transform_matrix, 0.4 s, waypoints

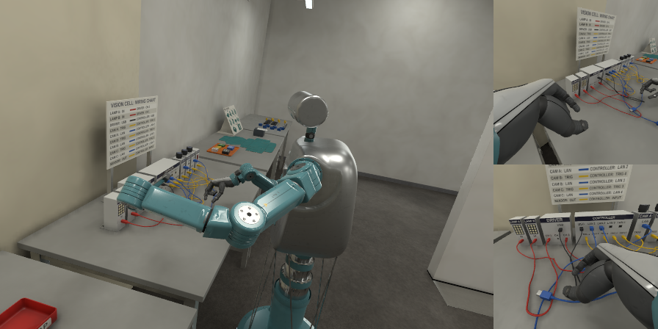R 462 -48 87, 20 65 -73, 95 -31 -2, 15, tips 15 26 124, 15 68 126, 6 43 74. L 517 403 232, -23 -63 -74, -94 34 0, 12, tips 15 -28 125, 15 -66 125, 6 -43 74. Base. Camera 102 1162 694, 16 -94 -31, -97 -22 14
right matrix: 0.241 0.949 0.202 0.462 0.691 -0.314 0.651 -0.048 0.681 -0.017 -0.732 0.087; gripper: 0.015; thumb: 0.015 0.026 0.124; index: 0.015 0.068 0.126; middle: 0.006 0.043 0.074
left matrix: -0.251 -0.940 -0.231 0.517 -0.700 0.342 -0.627 0.403 0.668 0.004 -0.744 0.232; gripper: 0.012; thumb: 0.015 -0.028 0.125; index: 0.015 -0.066 0.125; middle: 0.006 -0.043 0.074
base: 0.000 0.000 0.000

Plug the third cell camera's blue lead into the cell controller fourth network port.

right matrix: 0.175 0.966 0.193 0.468 0.697 -0.260 0.668 0.015 0.695 0.017 -0.719 0.039; thumb: 0.015 0.027 0.124; index: 0.015 0.067 0.126; middle: 0.006 0.043 0.073
left matrix: -0.252 -0.940 -0.231 0.517 -0.700 0.341 -0.627 0.402 0.668 0.004 -0.744 0.232; middle: 0.006 -0.044 0.075
